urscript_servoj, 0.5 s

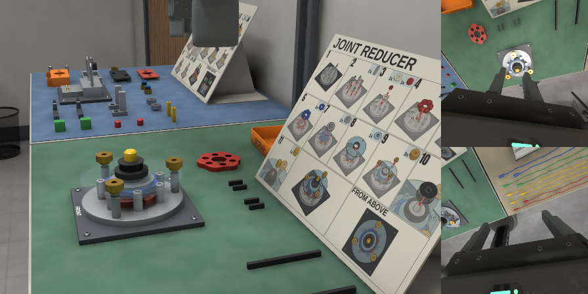R joints 143 32 -131 90 -84 42 134, 517 -350 370, 0 0 -100, 0 -100 0, 110. L joints 128 14 -118 89 -74 37 142, 551 155 296, 0 1 -100, -33 -94 -1, 36. Torso joints 746. Base. Camera 479 -656 398, 15 93 -34, 99 -16 1
servoj([2.4938, 0.5664, -2.2932, 1.5744, -1.4619, 0.7389, 2.3349]) # right
rq_move(0) # right
servoj([2.2348, 0.2494, -2.0566, 1.5553, -1.2952, 0.6382, 2.4708]) # left
rq_move(171) # left
set_torso([0.746])
set_base([0.000, 0.000, 0.0000])

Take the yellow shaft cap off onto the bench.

servoj([2.4953, 0.5636, -2.2943, 1.5707, -1.4641, 0.7413, 2.3317]) # right
servoj([2.1188, 0.3451, -2.0533, 1.9503, -1.1164, 0.3731, 2.3117]) # left
set_torso([0.745])
set_base([0.000, 0.000, -0.0003])
